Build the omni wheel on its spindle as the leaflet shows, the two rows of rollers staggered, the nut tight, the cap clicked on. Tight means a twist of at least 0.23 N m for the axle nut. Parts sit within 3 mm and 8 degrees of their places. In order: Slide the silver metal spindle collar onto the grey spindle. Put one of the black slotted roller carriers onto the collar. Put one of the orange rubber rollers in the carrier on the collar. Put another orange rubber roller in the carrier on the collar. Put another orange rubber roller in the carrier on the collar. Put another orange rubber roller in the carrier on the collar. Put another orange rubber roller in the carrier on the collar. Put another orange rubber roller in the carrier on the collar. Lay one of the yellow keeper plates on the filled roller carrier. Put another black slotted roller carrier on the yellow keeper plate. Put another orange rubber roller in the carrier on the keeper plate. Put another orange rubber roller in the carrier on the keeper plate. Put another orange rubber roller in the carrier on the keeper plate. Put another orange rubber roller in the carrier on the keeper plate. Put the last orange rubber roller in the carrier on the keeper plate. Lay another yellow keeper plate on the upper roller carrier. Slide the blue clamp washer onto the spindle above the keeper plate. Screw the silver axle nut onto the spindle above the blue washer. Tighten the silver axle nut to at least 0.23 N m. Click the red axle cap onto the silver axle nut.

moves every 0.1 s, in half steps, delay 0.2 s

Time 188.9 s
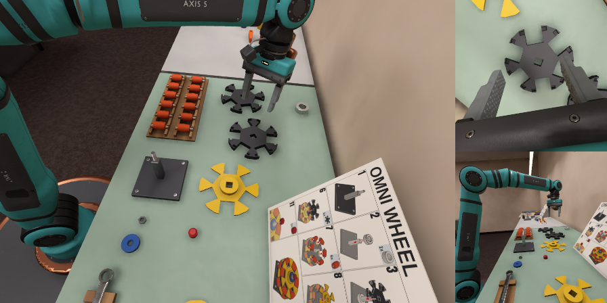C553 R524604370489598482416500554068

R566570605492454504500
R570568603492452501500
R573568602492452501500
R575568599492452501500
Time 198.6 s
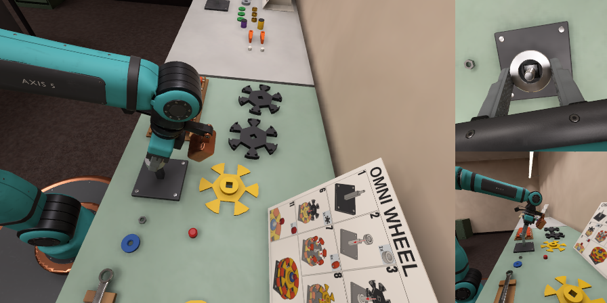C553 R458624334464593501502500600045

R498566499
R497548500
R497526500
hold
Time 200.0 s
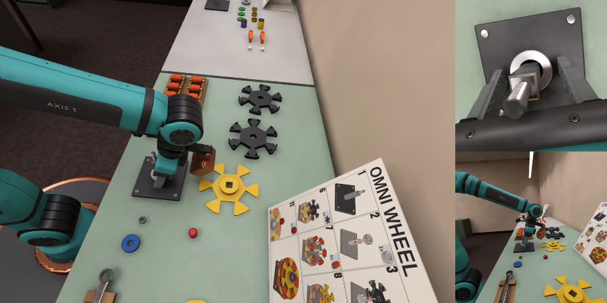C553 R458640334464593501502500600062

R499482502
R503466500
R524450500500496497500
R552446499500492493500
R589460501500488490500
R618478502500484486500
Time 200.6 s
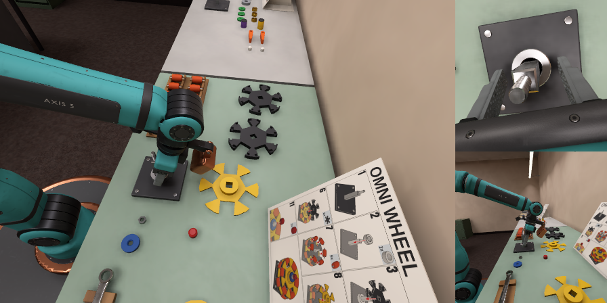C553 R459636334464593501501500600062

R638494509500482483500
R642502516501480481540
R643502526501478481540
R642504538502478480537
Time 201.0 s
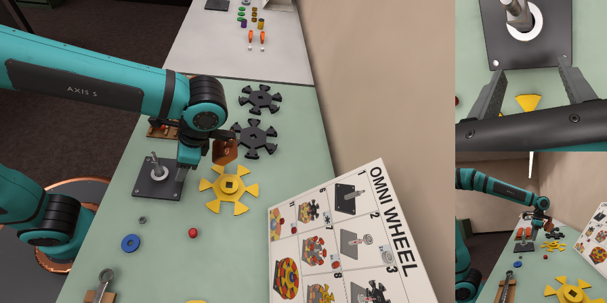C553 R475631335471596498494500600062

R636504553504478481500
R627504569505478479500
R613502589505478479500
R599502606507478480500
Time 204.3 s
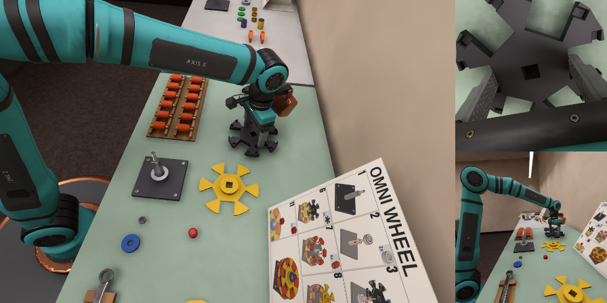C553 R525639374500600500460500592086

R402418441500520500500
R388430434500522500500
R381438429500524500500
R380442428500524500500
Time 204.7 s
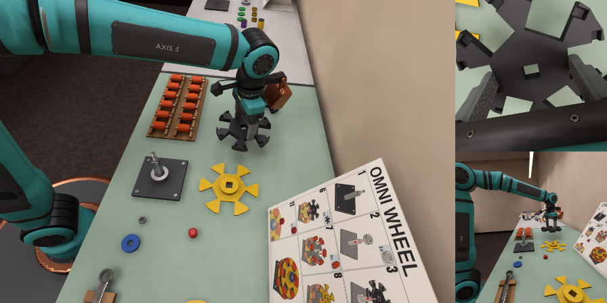C553 R514625367500600500469500595086

R378444427500526500500
R378444427500526500500
R377444428500526500500
R377444428499524502500
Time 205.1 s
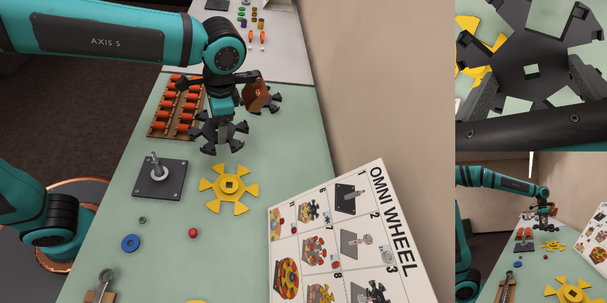C553 R495616356501600500482500598086

R377444428499524502500
R377444428499524502500
R383458430500524500500
R393482437500522500500
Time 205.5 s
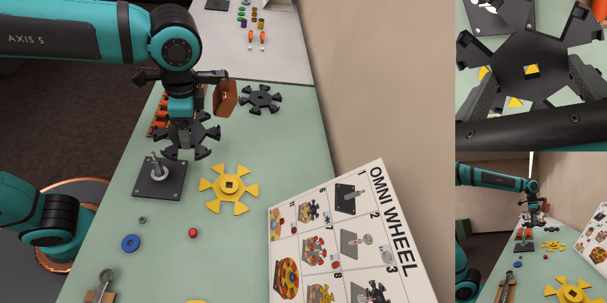C553 R476608345500600500496500600086

R417508452500518500500
R449526472
R476528486
R489518495499502502500
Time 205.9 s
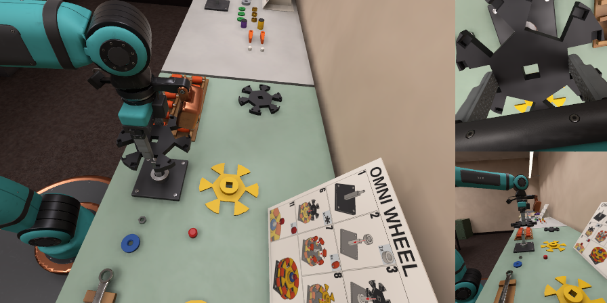C553 R460605335501600500507499600086

hold
hold
hold
hold
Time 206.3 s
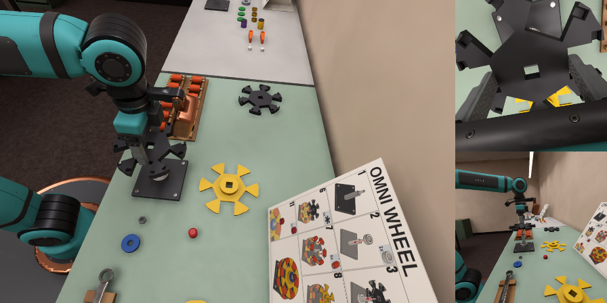C553 R458608334500600500509500600086

R500514500
R500532500500498500500
R500552500
R497558500
R497552500
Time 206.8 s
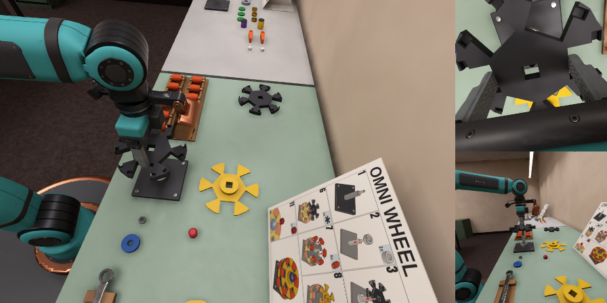C553 R458612334500600500509500600086

R497544500
R498542499
R498548499
R498562499
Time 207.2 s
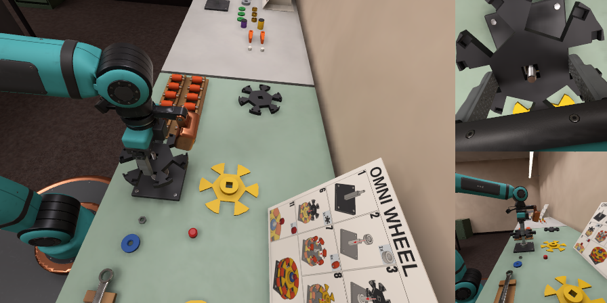C553 R458620334500600500508500600086

R498570499
R498564499
R498548499
R498528499
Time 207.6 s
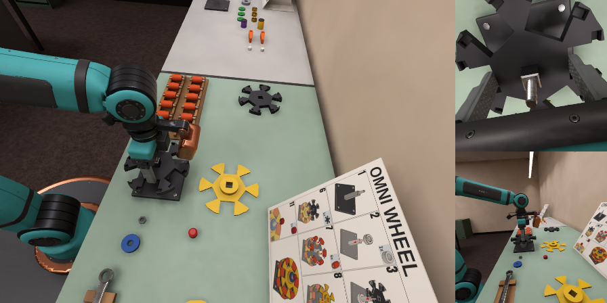C553 R458630334500600500508500600086

hold
hold
hold
hold
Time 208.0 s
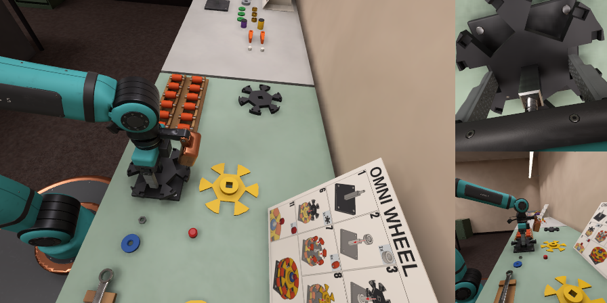C553 R458635334500600500508500600086

R498498499500500500514
R498498499500500500512
hold
hold
R497490500
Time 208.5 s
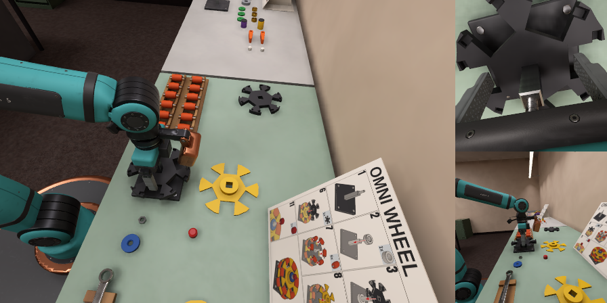C553 R458635334500600500508500600098

R499478502
R511464508
R534458521
R561464538
R583478556
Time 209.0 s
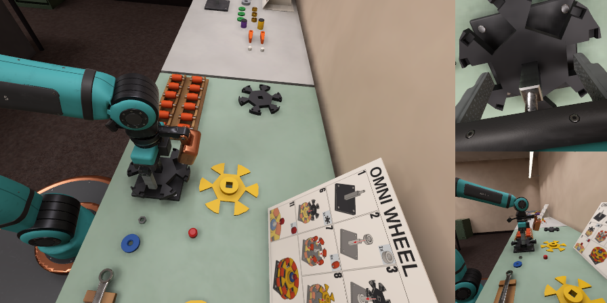C553 R458633335500600500508500600098

R593490573
R592496589
R573498602501502498460
R542498615501502498460
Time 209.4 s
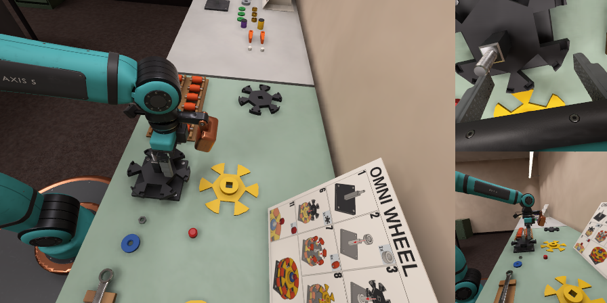C553 R470629342500600500508500600098

R506500621501502498460
R470500620
R449502611
R441504598
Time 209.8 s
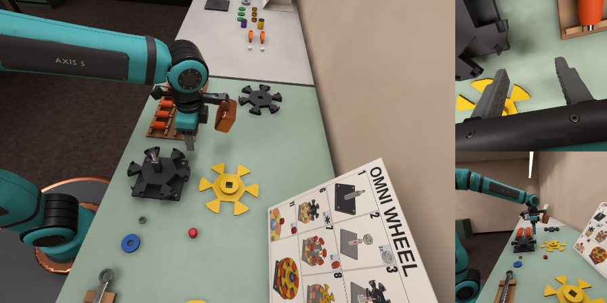C553 R479629359500600499509501600047

R450512575
R467520548
R481520523
R491514509
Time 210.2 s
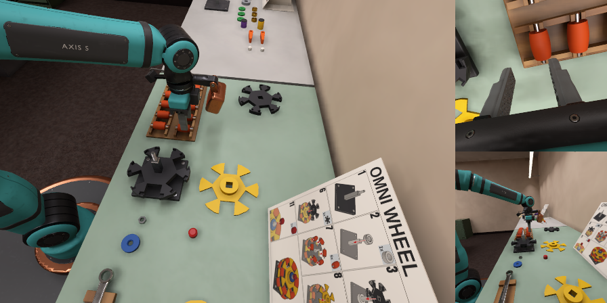C553 R472630376500600499509501600042

hold
hold
hold
hold
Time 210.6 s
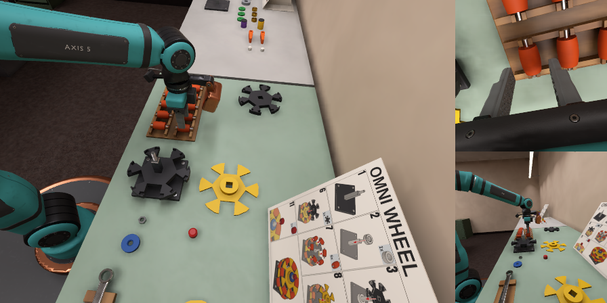C553 R470633379500600500509500600042

R497508498
R497520498
R497534498
R498540499
R498538499
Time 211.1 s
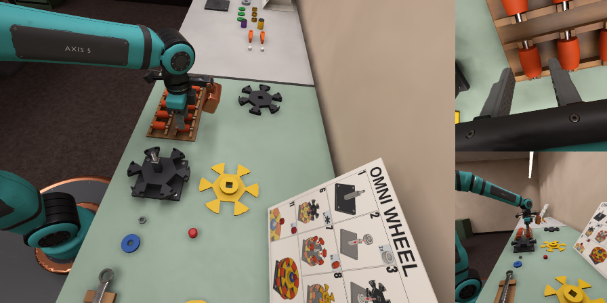C553 R469633379500600500509500600042

R497530498
R498516499
hold
hold
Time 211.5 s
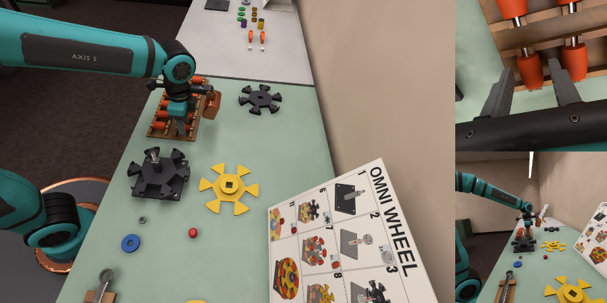C553 R469640379500600500509500600042

hold
R498498499500500500460
R498498499500500500460
R498498499500500500460
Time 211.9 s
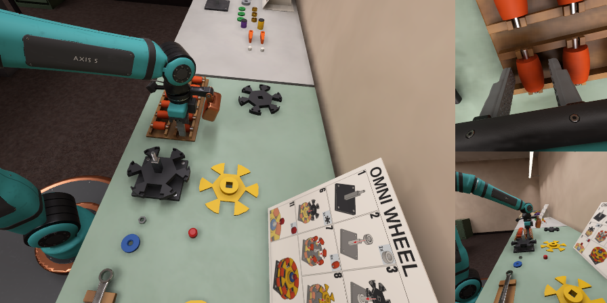C553 R469641379500600500509500600042

hold
R498490499
R498476499
R493458485
R485444465
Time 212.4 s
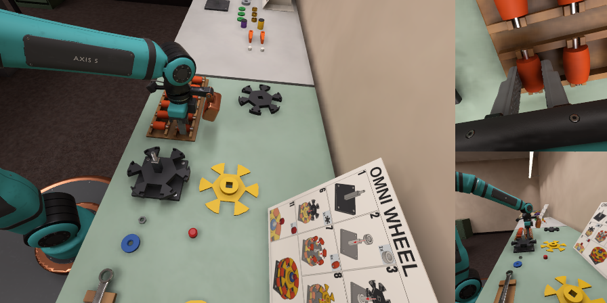C553 R469641379500600500509500600026

R474442436
R463452406
R458464393
R459474391
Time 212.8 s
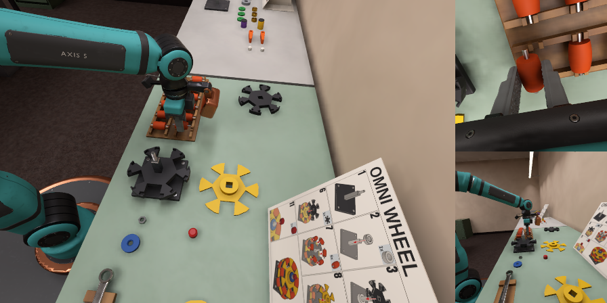C553 R468634374500600500509500600026

R465480407
R472486429
R480490455
hold
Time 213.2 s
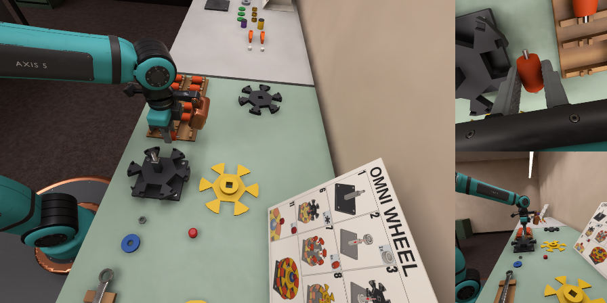C553 R462629358500600501509499600026

hold
R498498496500498500500
hold
hold
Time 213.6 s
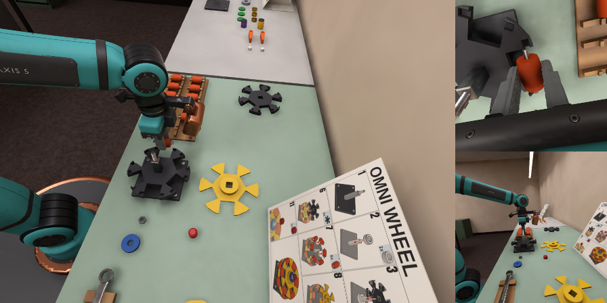C553 R459628352500600500509500600026

hold
R497508500
R497518500
R497526500
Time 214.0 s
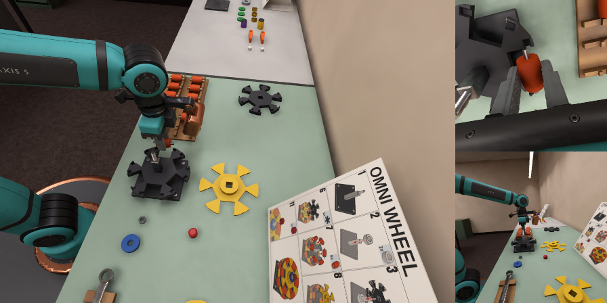C553 R459628352500600500508500600026

R500526500
R500526500
R498524499
R497522500
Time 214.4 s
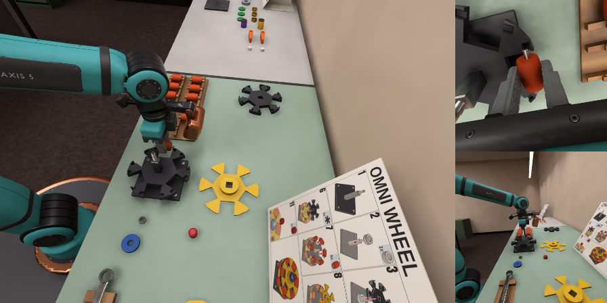C553 R459632352500600500508500600026

R497518500
hold
R498506499
hold
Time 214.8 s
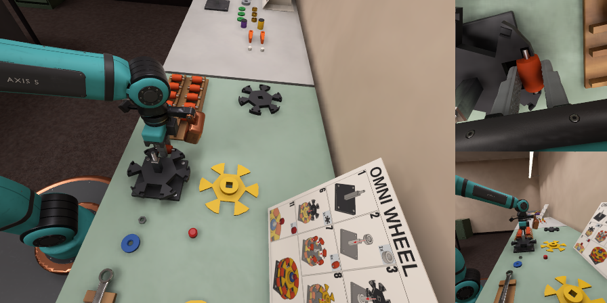C553 R459636352500600500508500600026

hold
hold
R497498500500500500514
R497498500500500500508
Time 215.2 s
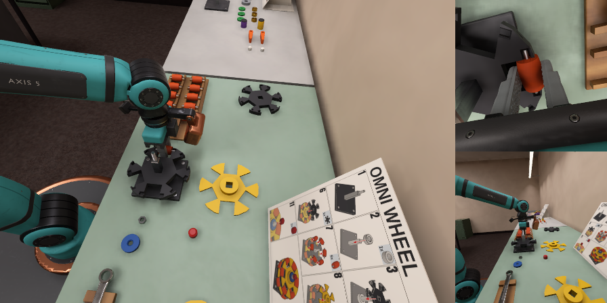C553 R459637352500600500508500600026

hold
hold
R498496499
R500484500
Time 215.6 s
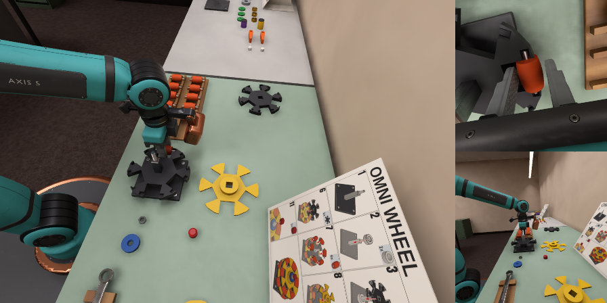C553 R459637352500600500508500600034

R499470502
R496448509
R490436522
R481448552
R469472583500500500508
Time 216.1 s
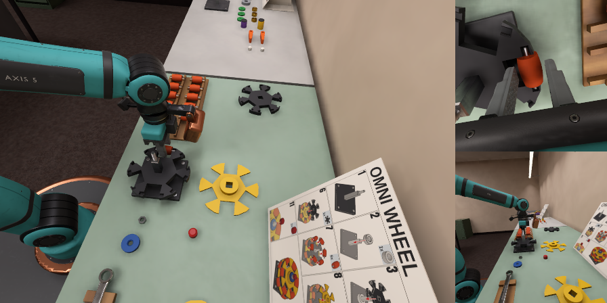C553 R459633353500600500508500600034

R460494606
R457506614
R458512605500502500500
R464518590
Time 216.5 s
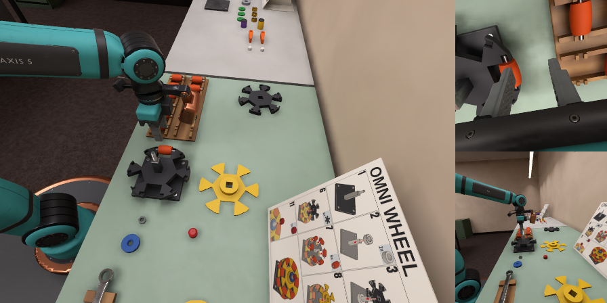C553 R456627363500600500508500600042

R476524562
R485526536
R494520515
hold
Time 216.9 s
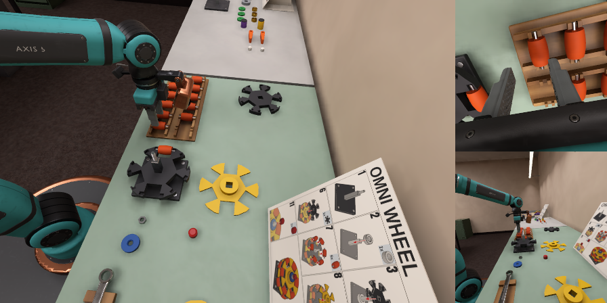C553 R450630379500600499509501600042

hold
hold
hold
R498508499
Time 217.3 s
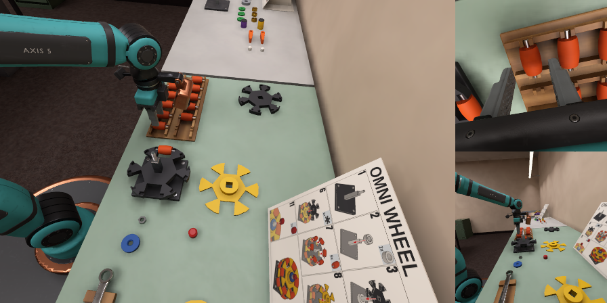C553 R450633381500600500509500600042

R498520499
R498534499
R498540499
R498538499
R497530500
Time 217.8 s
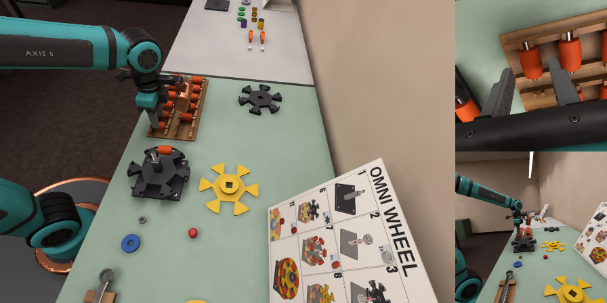C553 R450635380500600500509500600042

R497518500
hold
R498502499
hold
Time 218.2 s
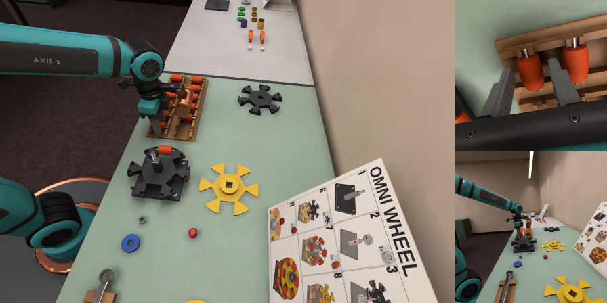C553 R449641381500600500509500600042

R498498499500500500460
R498498499500500500460
R498498499500500500467
hold
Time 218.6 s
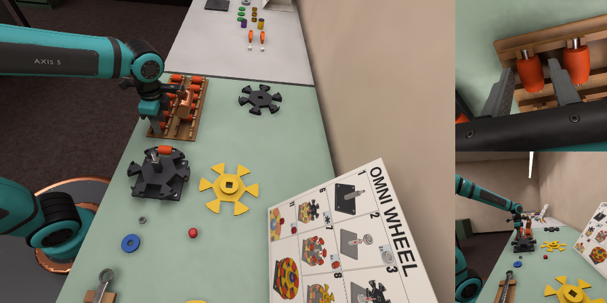C553 R449641381500600500509500600033

R498490499
R498474499
R497454493500494500500
R495436482500484500500
R493434468500472500500
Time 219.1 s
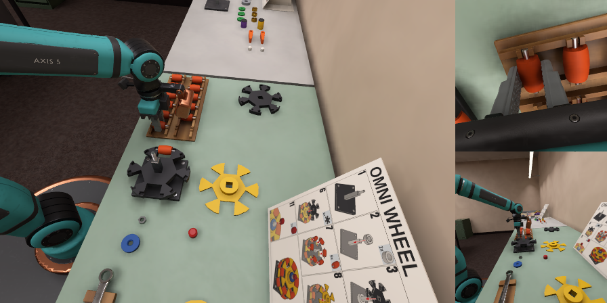C553 R449640380500600500509500600026

R490446454500462500500
R489462446500456500500
R488478443500454500500
R488484443500452500500
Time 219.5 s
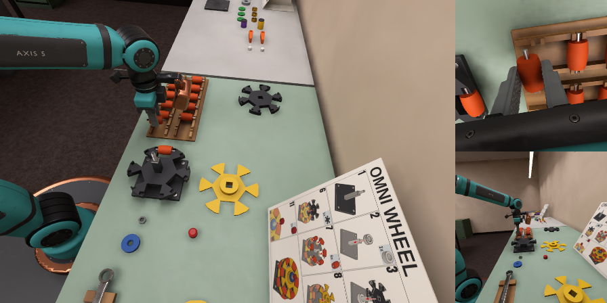C553 R449631377500600500497500600026

R487488442500452500500
R488488440500452500500
R488490440500452500500
R490490442498452499500
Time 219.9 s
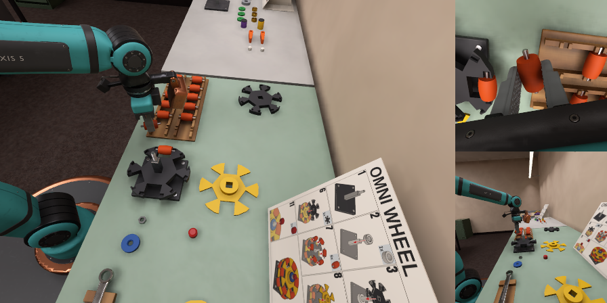C553 R447628367500600500471500596026

R488490443498450499500
R487488442498450499500
R487488442500450500500
R488492443500452500500
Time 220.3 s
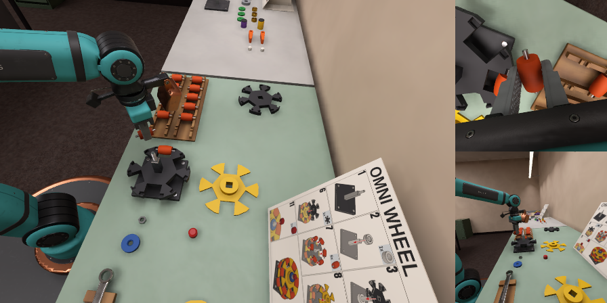C553 R446627358500600500446500584026

R489496446500456500500
R490506454498462499500
R491514467498474499500
R495518479498484499500
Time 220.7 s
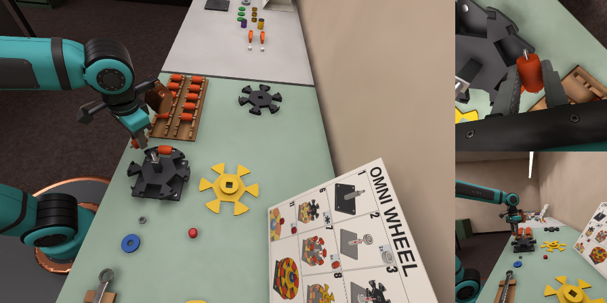C553 R444626349500600501426500567026

hold
hold
hold
hold
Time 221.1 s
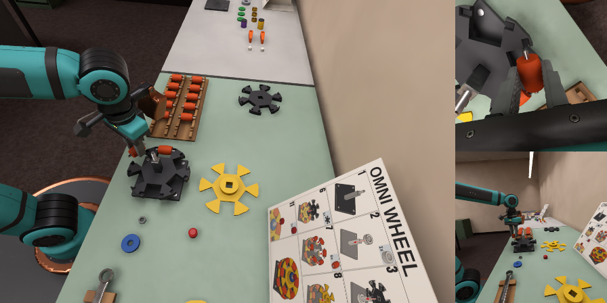C553 R443628345500600500418500557026

hold
R499510502
R499520502
R499528502
R500528500
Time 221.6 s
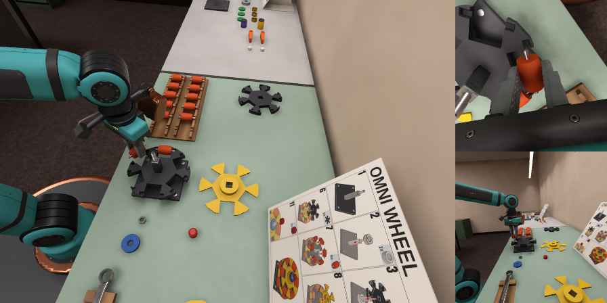C553 R443629345500600500418500557026

R500526500
R498524499
R497522500
R497518500
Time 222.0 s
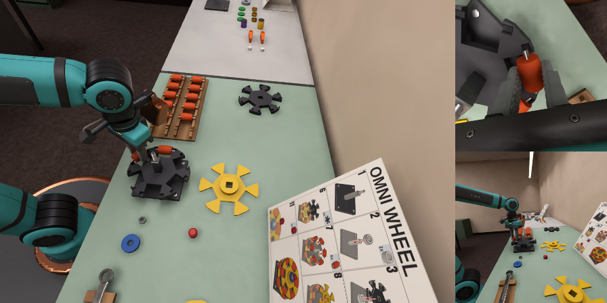C553 R443634345500600500418500557026

hold
hold
hold
R498500499
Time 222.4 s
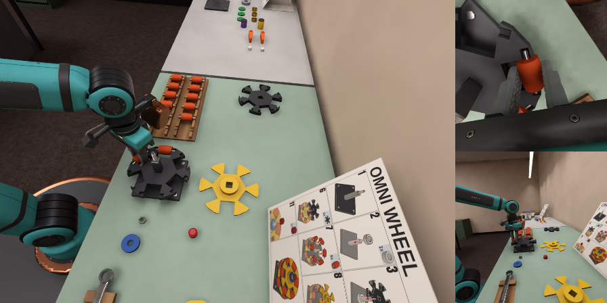C553 R443637345500600500418500557026

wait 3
R499498502500500500514
R499498502500500500508
hold
R498498499
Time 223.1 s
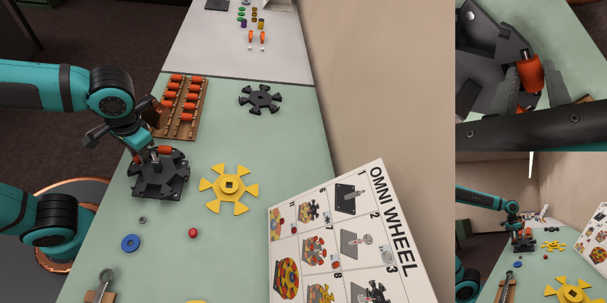C553 R443637345500600500418500557036

R498496499
R498482499
R499466502500502500500
R506444512500508500500
R515436528500518500500
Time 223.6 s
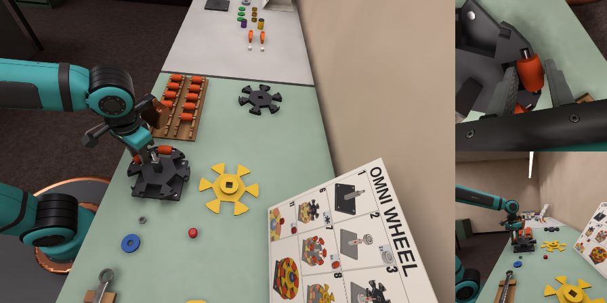C553 R443636345500600500418500557034

R526450547500530500500
R534472563500540500508
R540490572500546500500
R544500577502548501500
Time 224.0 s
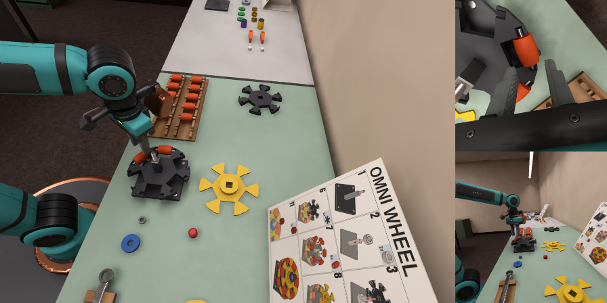C553 R446627349500600500424500566036

R544502580502550501500
R544504580500550500500
R544504580501550498500
R543504579501550498500
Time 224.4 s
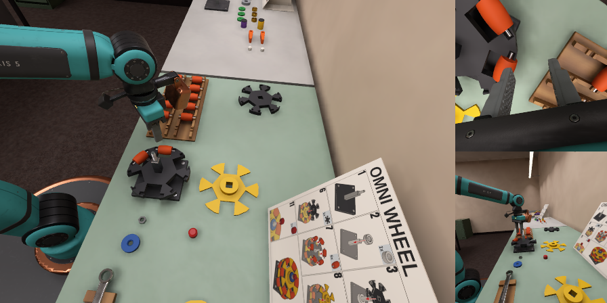C553 R453627361500600500445500583042

R544502577501550498500
R543502579500550500500
R544504577500550500500
R543504579500550500500
